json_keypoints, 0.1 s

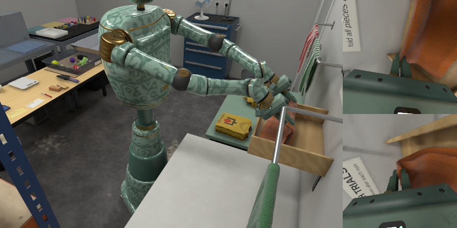R 753 -87 1244, 83 0 -56, -56 -1 -83, 9. L 752 106 1240, 82 0 -57, -57 0 -82, 5. Base. Camera 651 -992 1831, -35 74 -58, 90 44 1
{"right": {"points": [653.6, -86.5, 1311.3, 760.9, -86.6, 1255.7, 744.3, -86.9, 1231.4]}, "left": {"points": [654.1, 105.8, 1309.3, 745.1, 106.4, 1230.0, 759.5, 106.3, 1250.6]}, "base": [0.0, 0.0, 0.000]}

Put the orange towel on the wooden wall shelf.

{"right": {"points": [661.3, -87.4, 1300.6, 768.0, -87.1, 1244.0, 752.7, -87.2, 1221.7]}, "left": {"points": [660.5, 105.3, 1296.2, 752.0, 106.0, 1217.5, 766.1, 105.9, 1237.7]}, "base": [0.0, -0.1, 0.000]}
